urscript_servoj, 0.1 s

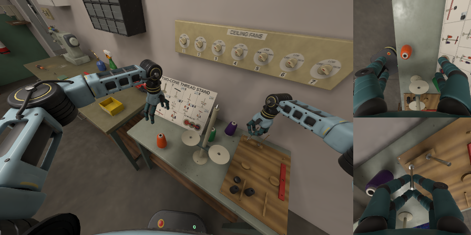R joints 80 49 -95 60 -89 76 -19, 563 -399 128, -1 0 -100, -87 -50 0, 1, tips 19 -9 131, 19 8 131, -19 6 131, -19 -5 130. L joints 94 28 -95 76 -85 88 17, 552 135 248, -1 0 -100, 86 -50 -1, 103, tips 19 60 131, 19 -59 131, -19 -59 132, -19 59 131. Torso joints 703. Base. Camera 134 5 674, 68 6 -74, 8 -100 0
servoj([1.3930, 0.8638, -1.6588, 1.0494, -1.5584, 1.3209, -0.3363]) # right
rq_move(253) # right
set_thumb([0.019, -0.009, 0.131]) # right
set_index([0.019, 0.008, 0.131]) # right
set_middle([-0.019, 0.006, 0.131]) # right
set_ring([-0.019, -0.005, 0.130]) # right
servoj([1.6473, 0.4974, -1.6647, 1.3318, -1.4854, 1.5326, 0.3003]) # left
rq_move(21) # left
set_thumb([0.019, 0.060, 0.131]) # left
set_index([0.019, -0.059, 0.131]) # left
set_middle([-0.019, -0.059, 0.132]) # left
set_ring([-0.019, 0.059, 0.131]) # left
set_torso([0.703])
set_base([0.000, 0.000, 0.0000])

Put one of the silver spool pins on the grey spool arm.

servoj([1.4545, 0.8534, -1.6701, 1.1601, -1.5640, 1.3713, -0.3465]) # right
rq_move(255) # right
set_thumb([0.019, -0.001, 0.127]) # right
set_index([0.019, -0.006, 0.125]) # right
set_middle([-0.019, -0.005, 0.125]) # right
set_ring([-0.019, 0.007, 0.124]) # right
set_thumb([0.019, 0.060, 0.132]) # left
set_index([0.019, -0.059, 0.132]) # left
set_ring([-0.019, 0.059, 0.132]) # left
